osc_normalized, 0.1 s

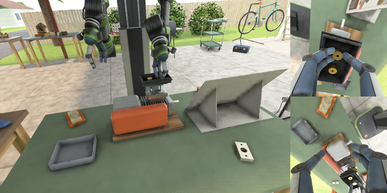R 515 -264 330, 0 0 -100, -88 47 0, 66, tips 0 -42 146, 12 41 146, -12 41 146. L 587 25 247, 0 0 -100, 98 18 0, 18, tips 0 18 146, 12 -17 147, -12 -18 147. Base. Camera 1222 -172 532, -84 15 -52, 21 98 -6

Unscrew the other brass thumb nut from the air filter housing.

[0.000, 0.000, 0.000, 0.000, 0.000, 0.000, -0.04, 0.000, 0.000, 0.000, 0.000, 0.000, 0.000, 0.000, 0.000, 0.000, 0.000, 0.000, 0.000, 0.000, 0.000, 0.000, 0.96, 0.000, -0.013, -0.008, 0.000, 0.006, -0.006, 0.000, 0.007, -0.005, 0.000, 0.000, 0.000]
